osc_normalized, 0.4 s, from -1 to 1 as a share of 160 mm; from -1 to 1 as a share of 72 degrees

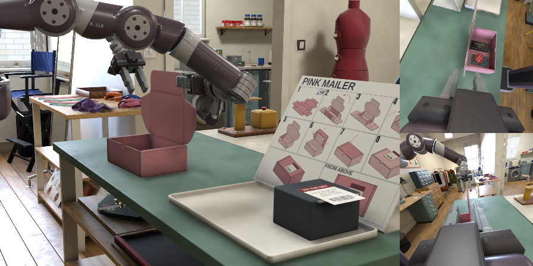R 596 -126 249, 0 100 0, 100 0 3, 35. L 596 165 207, 3 -64 -77, -100 0 -3, 36. Base. Camera -125 -1273 357, 54 82 -18, 83 -55 0

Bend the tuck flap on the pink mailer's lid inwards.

[-0.003, 0.181, -0.001, 0.000, 0.000, 0.000, 0.25, 0.011, -0.147, -0.149, 0.000, 0.000, 0.000, 0.22, 0.000, 0.000, 0.000]
